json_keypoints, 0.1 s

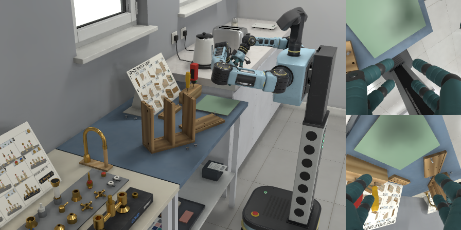R 446 -168 1026, 30 59 -75, -76 63 19, 91, tips 19 -53 131, 19 54 131, -19 56 132, -19 -55 131. L 388 -3 1028, -16 -31 -94, -45 -82 35, 26, tips 19 21 131, 19 -21 131, -19 -21 131, -19 21 131. Base. Camera -304 2128 1869, 40 -81 -43, -90 -44 0
{"right": {"points": [410.6, -238.7, 1116.4, 488.5, -203.1, 1015.6, 404.5, -133.4, 1036.6], "thumb": [18.5, -53.5, 131.2], "index": [18.6, 53.9, 131.1], "middle": [-18.6, 56.0, 131.6], "ring": [-18.6, -55.4, 131.5]}, "left": {"points": [407.7, 34.9, 1140.4, 377.9, -21.4, 1036.2, 398.7, 16.0, 1020.0], "thumb": [18.8, 20.7, 130.8], "index": [18.6, -21.4, 131.2], "middle": [-18.6, -21.2, 131.3], "ring": [-18.6, 20.6, 130.6]}, "base": [0.0, 0.0, 0.000]}

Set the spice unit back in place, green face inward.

{"right": {"points": [421.9, -214.5, 1093.9, 487.8, -214.4, 981.3, 431.7, -129.8, 995.1], "thumb": [18.5, -48.5, 131.2], "index": [18.6, 48.9, 131.1], "middle": [-18.6, 52.6, 131.6], "ring": [-18.6, -51.4, 131.5]}, "left": {"points": [461.2, 77.2, 1092.2, 436.0, 1.5, 999.6, 450.0, 39.3, 976.5], "thumb": [18.8, 20.3, 130.4], "index": [18.6, -22.2, 130.5], "middle": [-18.6, -22.0, 130.6], "ring": [-18.6, 21.0, 130.3]}, "base": [-0.1, 0.0, 0.000]}
